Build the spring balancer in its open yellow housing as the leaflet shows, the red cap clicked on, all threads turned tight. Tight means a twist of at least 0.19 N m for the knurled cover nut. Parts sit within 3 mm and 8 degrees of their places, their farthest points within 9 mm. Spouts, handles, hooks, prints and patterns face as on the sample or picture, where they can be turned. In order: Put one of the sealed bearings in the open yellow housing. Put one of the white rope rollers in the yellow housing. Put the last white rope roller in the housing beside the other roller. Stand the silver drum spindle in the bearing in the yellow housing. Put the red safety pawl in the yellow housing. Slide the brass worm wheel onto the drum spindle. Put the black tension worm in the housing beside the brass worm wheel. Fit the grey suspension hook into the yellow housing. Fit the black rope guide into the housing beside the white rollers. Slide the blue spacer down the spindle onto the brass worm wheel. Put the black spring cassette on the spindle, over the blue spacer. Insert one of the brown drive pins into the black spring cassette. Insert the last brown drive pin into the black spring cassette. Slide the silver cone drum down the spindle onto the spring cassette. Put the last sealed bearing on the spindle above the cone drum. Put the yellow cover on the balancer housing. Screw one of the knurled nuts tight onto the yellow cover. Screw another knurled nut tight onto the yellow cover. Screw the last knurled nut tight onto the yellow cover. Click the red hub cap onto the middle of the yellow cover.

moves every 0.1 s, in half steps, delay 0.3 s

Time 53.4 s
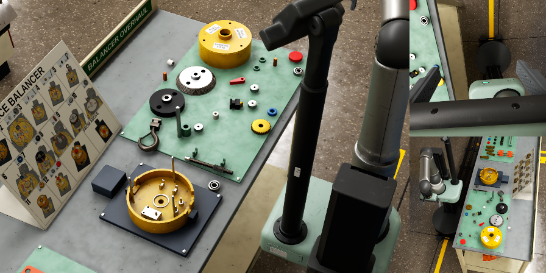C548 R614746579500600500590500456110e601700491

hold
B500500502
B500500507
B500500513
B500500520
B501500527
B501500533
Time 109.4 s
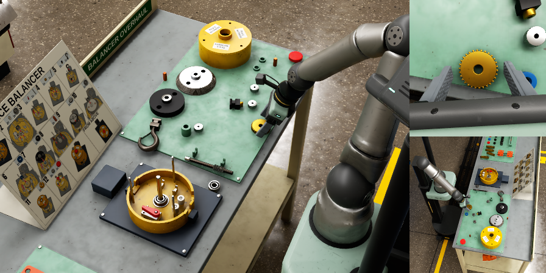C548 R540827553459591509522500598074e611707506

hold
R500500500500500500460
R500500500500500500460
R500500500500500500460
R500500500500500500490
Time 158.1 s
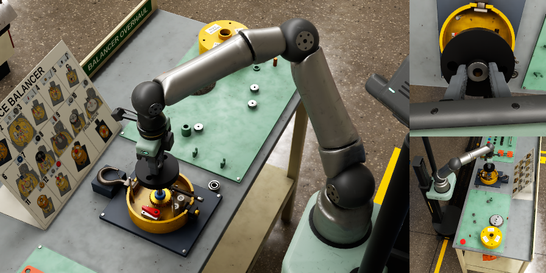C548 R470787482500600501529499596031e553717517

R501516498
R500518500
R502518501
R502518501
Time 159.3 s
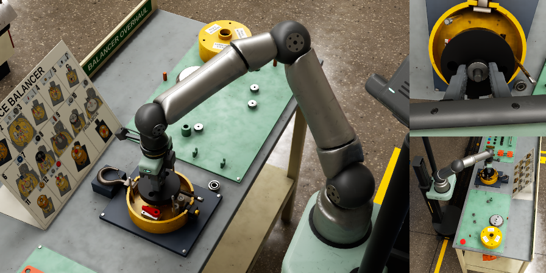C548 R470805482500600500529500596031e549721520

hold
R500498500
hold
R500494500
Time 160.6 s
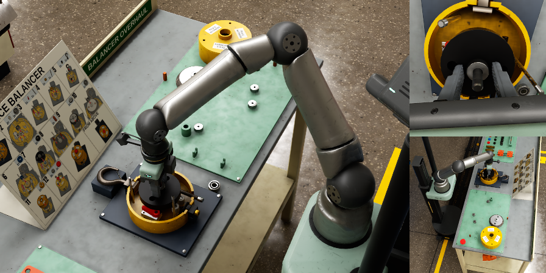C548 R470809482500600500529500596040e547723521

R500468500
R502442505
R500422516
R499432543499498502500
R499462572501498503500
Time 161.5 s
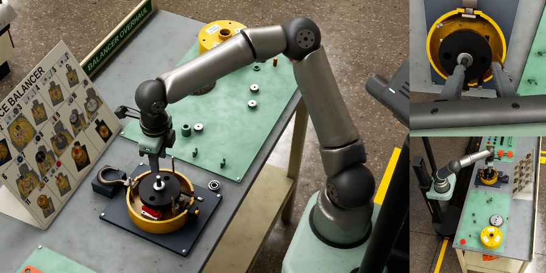C548 R470792492499600501528500596040e555719521

R496524625502498505500
R498526626502498505500
R498524624502498505500
R496524625502498505500
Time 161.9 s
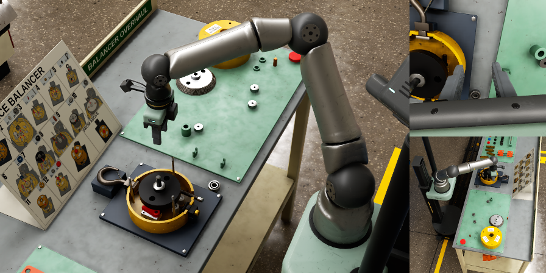C548 R470796518496600501526500596040e561724531

R496524625502498505500
R498524626502498505500
R498524624503500506500
R497524623503500506500
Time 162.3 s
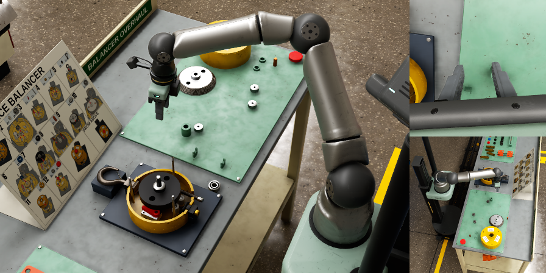C548 R469801546491600502525500597040e564732541

R497524623503498504500
R496524625503498504500
R495522618502498505500
R496522607502498505500
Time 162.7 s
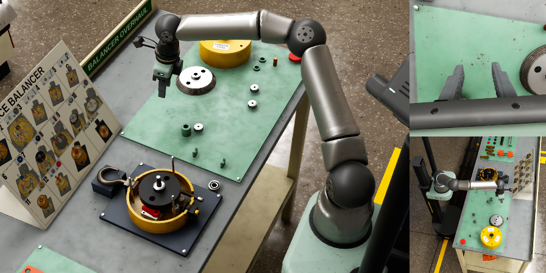C548 R469807574487599503524500597040e564743549

R496516582
R496510553504500502500
R497502526
R500500509
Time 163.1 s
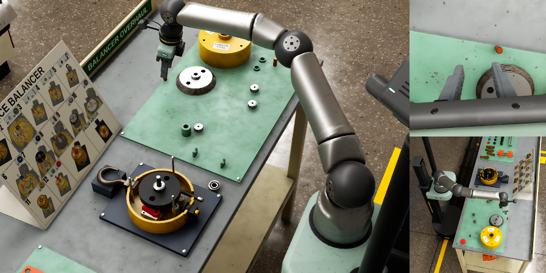C548 R469812600484599503522501598040e557756554

hold
hold
hold
hold
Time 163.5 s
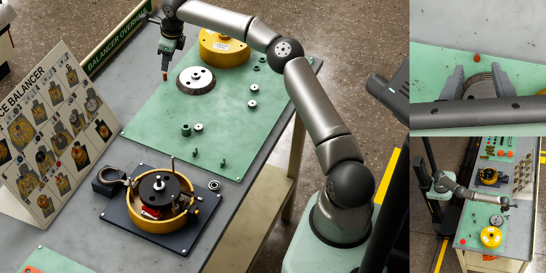C548 R468813607483599504522500598040e553760554

R497514501499500502488
R496530500
R493540501
R493542501
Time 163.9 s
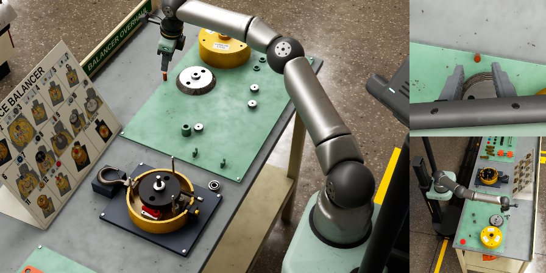C548 R468813607483598504522499598039e553760554

R493536501
R496524500
R498510499
hold
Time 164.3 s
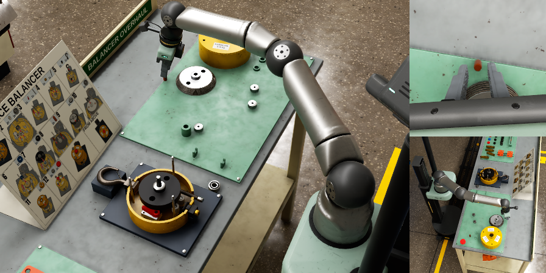C548 R467822607483598504522500598028e553764556

hold
R500500500
R500500500500500500472
hold
hold
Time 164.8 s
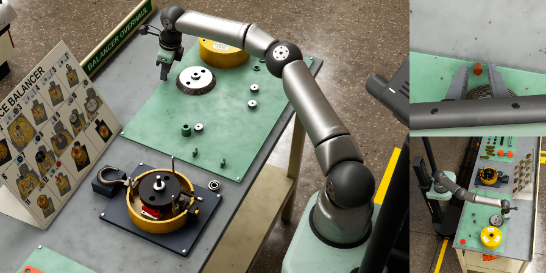C548 R467824607483598504522500598028e553765556

hold
R499498497
R498486487500498500500
R497472471500494500500
R494462440500488500500
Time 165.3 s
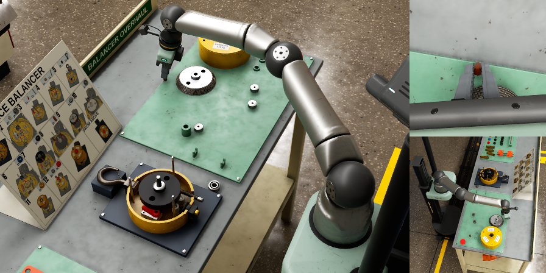C548 R467824607483598504522500598011e553765556

R491456411500484500500
R489456390500482500500
R490458381498480499500
R490462376498480499500
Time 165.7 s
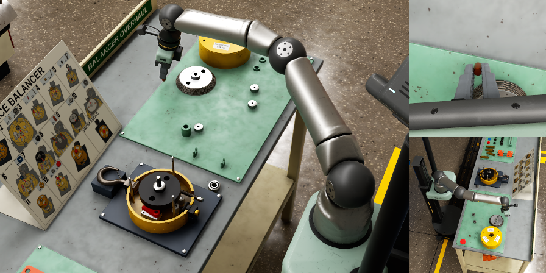C548 R466819600482598503517500598011e556760555

R490464376498480499500
R487464377500478500500
R487464377500478500500
R488464375498478499500
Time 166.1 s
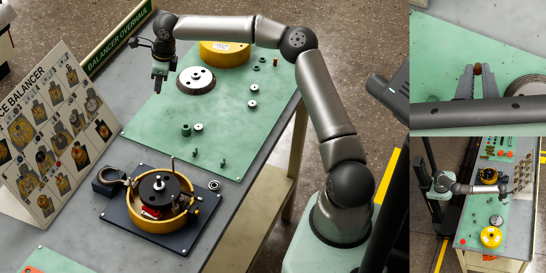C548 R463810575482598501503500600011e561748552

R488464375498480499500
R488464375498480499500
R490464376500478500500
R494468376500478500500
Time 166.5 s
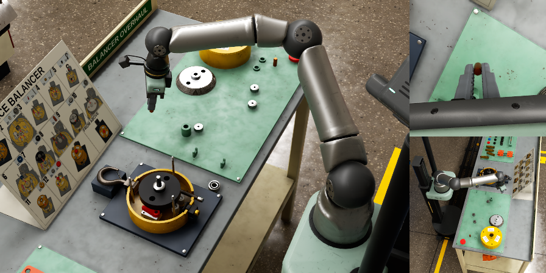C548 R460802547482598498487499599011e561740546

R497468376498480499500
R502472376498480499500
R509478375499478502500
R520486375499478502500
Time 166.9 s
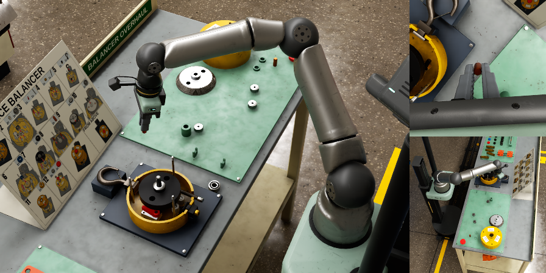C548 R458794520483598496471499596011e557733539

R531498380500478500500
R530524398498482499500
R526546423498486499500
R516550458
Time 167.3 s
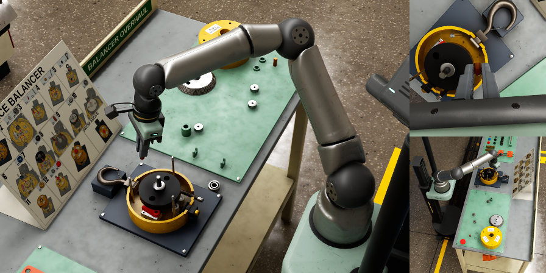C548 R460789492484598493456499590011e553728531

R507540483
R502522496
R500506500500498500500
hold
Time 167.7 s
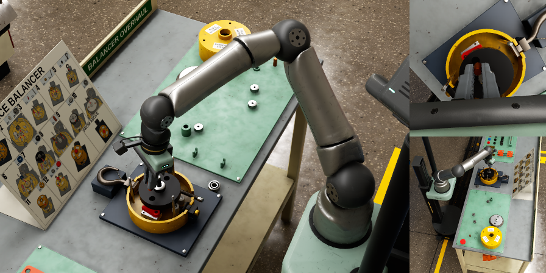C548 R465797475485598491447500585011e550727528

hold
R500510500
R502520501
R502522501
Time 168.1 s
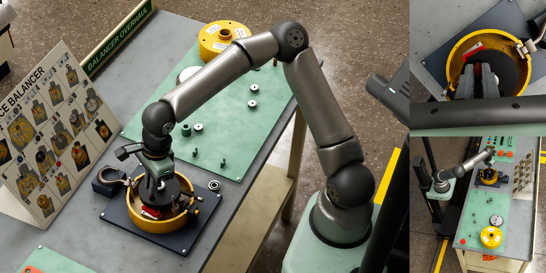C548 R466800474485598491446500584011e549727528

R500516500
R500516500
R500514500
R500508500
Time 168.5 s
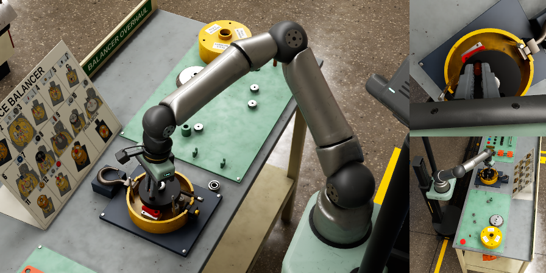C548 R466803474485598490446500584011e549728529

hold
hold
R500500500500500500500
hold
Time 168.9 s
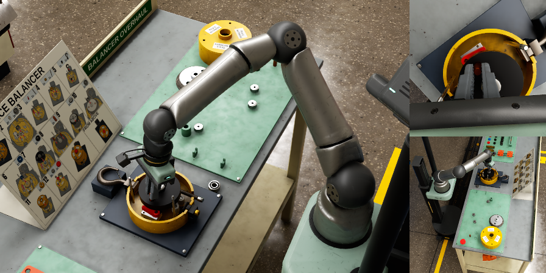C548 R466805474485598490446500584011e548728529

hold
hold
R500500500
hold
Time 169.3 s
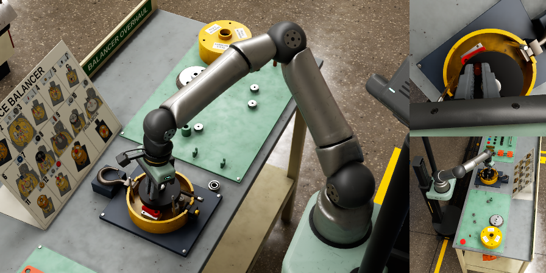C548 R466805474485598490446500584011e548728529

hold
hold
R500500500500500500510
hold
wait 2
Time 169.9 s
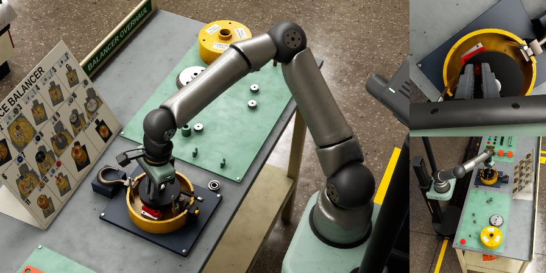C548 R466805474485598490446500584011e548728529

R500498500
R500490500
R500482500502502496500
R500484500510500485500
R500492500517500473500
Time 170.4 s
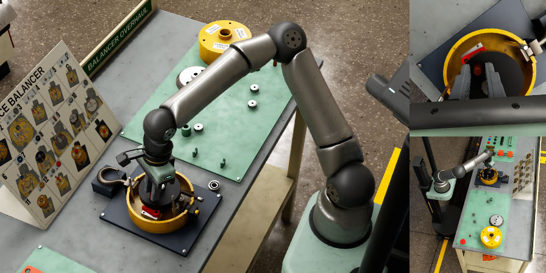C548 R466805474485598490446500584021e548728529

R498496499517500473500
R500498500514500478500
R500500500509500487500
hold
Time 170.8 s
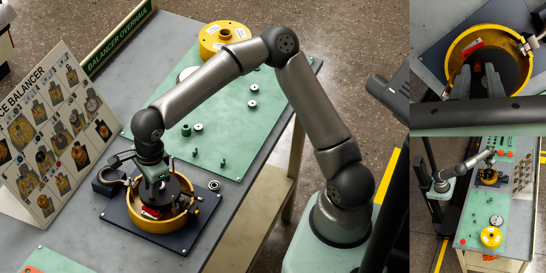C548 R466802474498600499446500584021e543728524

hold
hold
R500500500500500500479
hold
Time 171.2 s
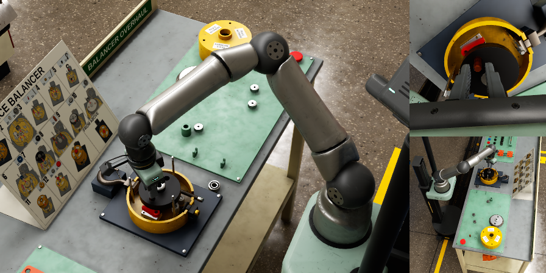C548 R466802474506600504446500584021e537729520

hold
hold
hold
R500508500
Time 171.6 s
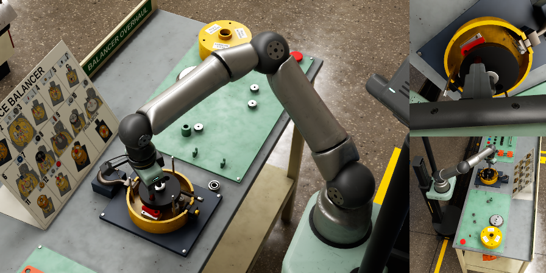C548 R466802474506600504446500584000e537729520

R500514500
R500516500
R500522500
R500524500
R500526500
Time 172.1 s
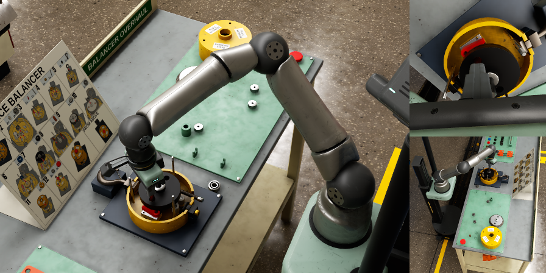C548 R465803474506600504446500584000e537729520

R501528503
R503530504
R503530504
hold
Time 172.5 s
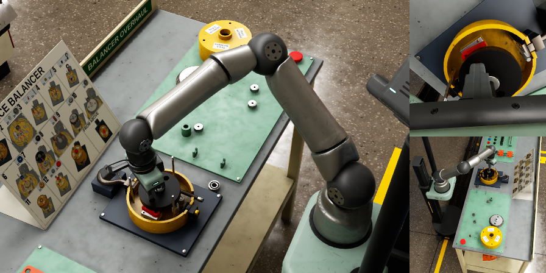C548 R465805473505600504446500584000e536730520

hold
R502516505
R502504505
R502502505
hold
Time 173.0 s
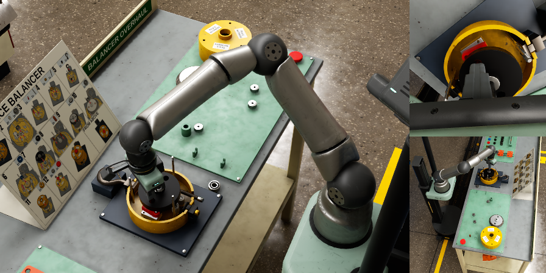C548 R465805473505600504446499584000e536730520

hold
hold
R501486503500500500528
R501464503
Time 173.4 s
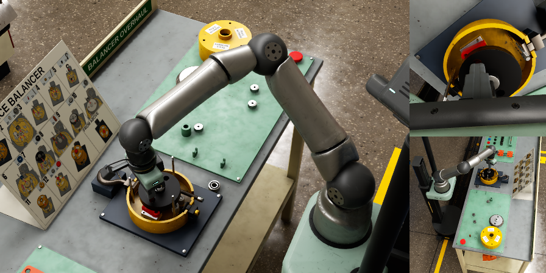C548 R465805474506600504446500584000e536730520

R504436505500502500500
R510420515500506500500
R525434538500516500500
R538462564500526500500
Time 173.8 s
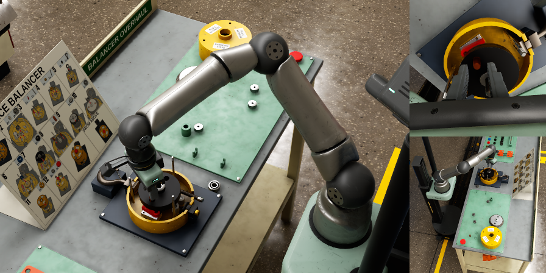C548 R465801474506600504446500584028e537729520

R551492587499534502500
R559512600499540502500
R564520605500542500500
R562520604500542500500
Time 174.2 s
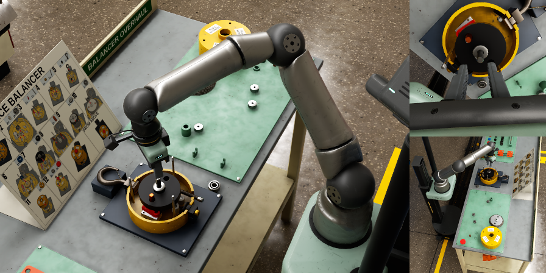C548 R471788482506600503456500590028e548722521

R563520602500542500500
R564520605500542500500e577494517
R562520604499542502500e574498515
R562520604501542503500e569498508
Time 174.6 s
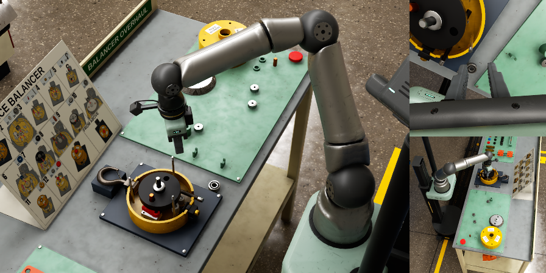C548 R484791504506600501486500599028e567718526

R562518604502540501500
R563518607502540501500
R563520607500542500500
R562520604500542500500
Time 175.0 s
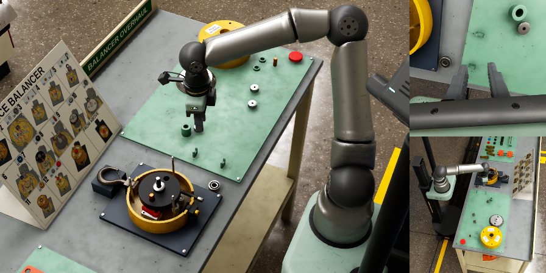C548 R498796527504600499519500598028e584717529

R562520604502542501500
R564520605502542501500
R564520605502542501500
R561520606502542501500
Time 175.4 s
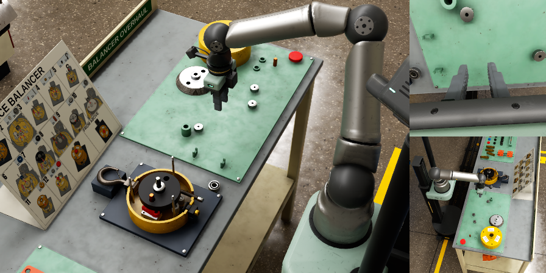C548 R512800551503600498549501587028e595718530

R561518606502542501500
R561518606503540499500
R564520605503542499500
R564520605502542501500
